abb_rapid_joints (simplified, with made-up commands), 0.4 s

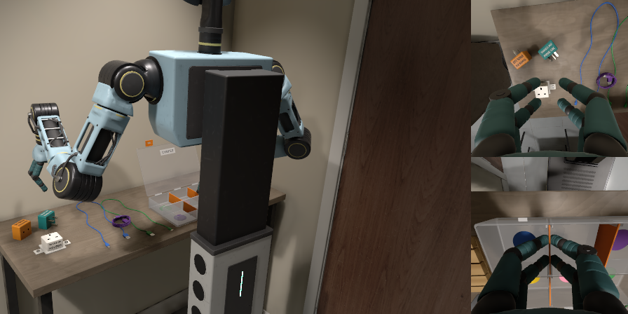R joints -15 37 -31 119 23 -84 -55, 270 -195 799, 0 3 -100, -10 99 3, 0, tips 19 -7 131, 19 7 131, -19 7 131, -19 -6 131. L joints -2 24 8 117 26 -115 94, 375 344 934, 0 0 -100, 0 -100 0, 26, tips 19 21 131, 19 -21 131, -19 -21 131, -19 21 131. Torso joints 810. Base. Camera -855 647 1465, 72 -61 -33, -62 -78 8
T_ROB_R: MoveAbsJ [-15.0,37.1,-31.1,118.9,22.6,-83.9,-55.0], v10, fine, tool0;
T_ROB_R: g_MoveTo 0.0;
T_ROB_R: Set_thumb [18.6,-6.6,130.5];
T_ROB_R: Set_index [18.6,6.9,130.7];
T_ROB_R: Set_middle [-18.6,7.0,131.1];
T_ROB_R: Set_ring [-18.6,-6.3,130.9];
T_ROB_L: MoveAbsJ [-2.2,23.6,8.4,116.6,26.4,-115.5,93.8], v10, fine, tool0;
T_ROB_L: g_MoveTo 26.2;
T_ROB_L: Set_thumb [18.6,21.4,131.0];
T_ROB_L: Set_index [18.6,-21.0,130.9];
T_ROB_L: Set_middle [-18.6,-21.0,130.9];
T_ROB_L: Set_ring [-18.6,21.0,130.8];
Set_torso [809.7];
Set_base [0.0,0.0,0.0];

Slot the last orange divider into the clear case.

T_ROB_R: MoveAbsJ [-15.0,37.1,-31.1,118.7,22.5,-83.7,-55.0], v10, fine, tool0;
T_ROB_R: g_MoveTo 13.7;
T_ROB_R: Set_thumb [18.6,-15.0,130.7];
T_ROB_R: Set_index [18.6,15.4,131.0];
T_ROB_R: Set_middle [-18.6,15.5,131.3];
T_ROB_R: Set_ring [-18.6,-14.8,131.1];
T_ROB_L: MoveAbsJ [-2.1,23.7,8.4,116.6,26.4,-115.4,93.8], v10, fine, tool0;
T_ROB_L: g_MoveTo 26.4;
T_ROB_L: Set_thumb [18.6,21.6,131.1];
T_ROB_L: Set_index [18.6,-21.4,130.9];
T_ROB_L: Set_middle [-18.6,-21.4,130.9];
T_ROB_L: Set_ring [-18.6,21.4,130.9];
